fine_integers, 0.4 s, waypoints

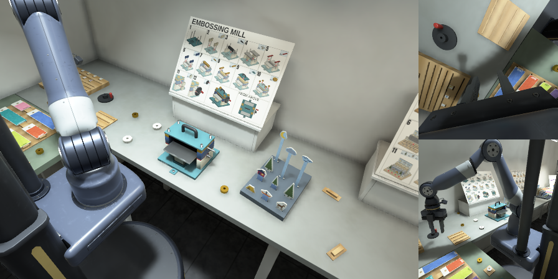R 287 440 108, 0 -1 -100, -70 -71 1, 42. Base. Camera -202 -535 702, 65 38 -66, 54 -84 5
28701,44014,10819,29024,-11878,6,4212,0,0,0

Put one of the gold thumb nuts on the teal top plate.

26720,58916,3843,30007,-9357,-34,4212,1,19,0
